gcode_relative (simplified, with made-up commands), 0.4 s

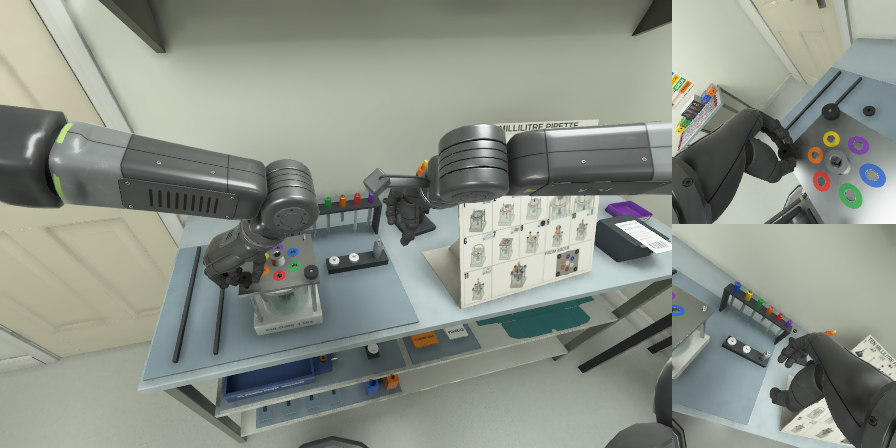R 415 -219 1053, 0 0 -100, 100 -9 0, 40, tips 15 19 124, 24 74 125, 7 74 125, -10 40 66, -21 39 60. L 402 76 1007, 0 0 -100, -26 -97 0, 19, tips 15 -29 124, 24 -62 126, 7 -63 126, -10 -43 56, -22 -41 51. Base. Head -13 41. Camera 89 -20 1403, 71 -16 -68, -22 -98 1

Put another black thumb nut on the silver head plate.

T1 G91 G1 X0.0 Y0.0 Z0.0 A0.0 B0.0 C0.0 S40.6
T2 G91 G1 X-0.6 Y1.4 Z-0.9 A0.0 B0.0 C0.0 S3.6
